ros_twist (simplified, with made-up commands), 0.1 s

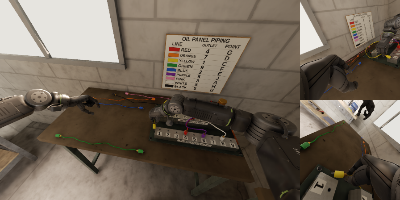R 511 -24 67, 5 -1 -100, 38 92 1, 0, tips 13 33 105, 14 45 106, 6 36 61, -8 33 54, -18 33 49. L 504 273 177, -1 -47 -88, -86 46 -23, 17, tips 13 -19 105, 13 -60 105, 5 -36 62, -8 -34 55, -18 -33 50. Base. Head 0 42. Camera 137 1 572, 74 0 -67, 0 -100 0

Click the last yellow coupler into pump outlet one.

right_twist: {linear: {x: 0.022, y: 0.101, z: -0.016}, angular: {x: 0.17, y: 0.54, z: -0.17}}
right_gripper: {position: 0.000}
right_thumb: {thumb_x: -0.002, thumb_y: 0.029, thumb_z: 0.000}
right_index: {index_x: 0.007, index_y: -0.026, index_z: -0.007}
right_middle: {middle_x: 0.000, middle_y: 0.000, middle_z: 0.000}
right_ring: {ring_x: 0.000, ring_y: 0.000, ring_z: 0.000}
right_little: {little_x: 0.000, little_y: 0.000, little_z: 0.000}
left_twist: {linear: {x: 0.001, y: 0.004, z: -0.002}, angular: {x: 0.00, y: 0.00, z: 0.00}}
left_gripper: {position: 0.017}
left_thumb: {thumb_x: 0.000, thumb_y: 0.000, thumb_z: 0.000}
left_index: {index_x: 0.000, index_y: 0.000, index_z: 0.000}
left_middle: {middle_x: 0.000, middle_y: 0.000, middle_z: 0.000}
left_ring: {ring_x: 0.000, ring_y: 0.000, ring_z: 0.000}
left_little: {little_x: 0.000, little_y: 0.000, little_z: 0.000}
cmd_vel: {linear: {x: 0.000, y: 0.000}, angular: {z: 0.00}}
head: {pan: 0.00, tilt: 0.00}
